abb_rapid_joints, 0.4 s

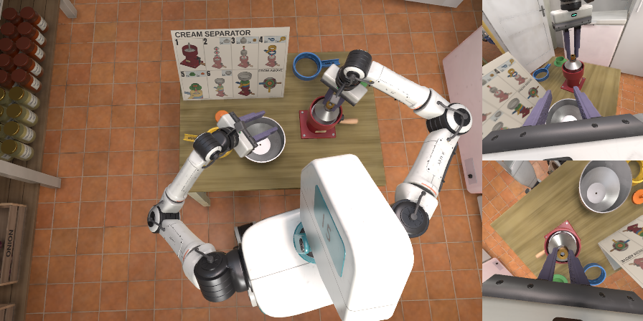R joints 84 51 -73 102 -91 103 -72, 461 -255 949, 0 0 -100, 84 54 0, 27. L joints 40 28 -34 122 -112 75 -9, 445 -20 988, 27 -78 -57, -95 -33 0, 56. Torso joints 332. Base. Camera 123 156 1979, 22 -6 -97, -28 -96 0
T_ROB_R: MoveAbsJ [84.4,50.8,-73.3,102.2,-90.9,102.7,-71.7], vmax, fine, tool0;
T_ROB_R: g_MoveTo 26.5;
T_ROB_L: MoveAbsJ [39.5,27.9,-33.6,121.8,-112.2,75.3,-9.1], vmax, fine, tool0;
T_ROB_L: g_MoveTo 55.9;
Set_torso [332.1];
Set_base [0.0,0.0,0.0];

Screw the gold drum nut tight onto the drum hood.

T_ROB_R: MoveAbsJ [83.6,50.8,-72.3,102.3,-91.3,103.2,-23.4], vmax, fine, tool0;
T_ROB_R: g_MoveTo 0.2;
